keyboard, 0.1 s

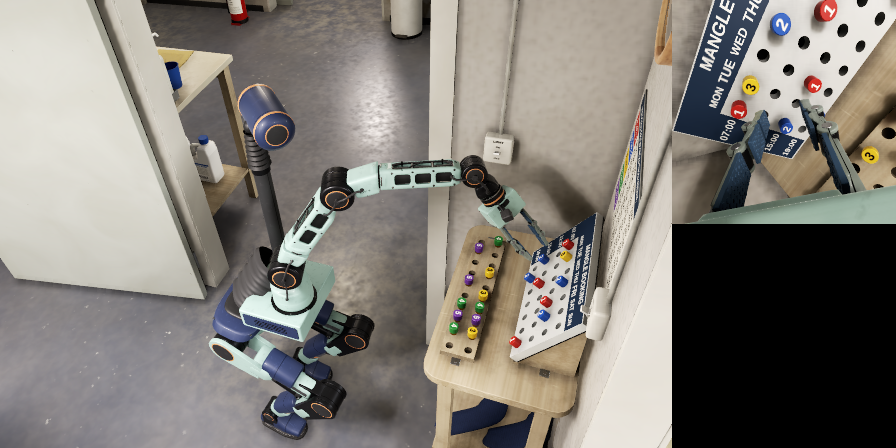R 419 1154 1093, 58 78 -24, -78 44 -44, 45. Base. Camera 2115, -7 68 73, 100 10 0

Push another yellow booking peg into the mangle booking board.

> a12 f8 w5 i1 j4
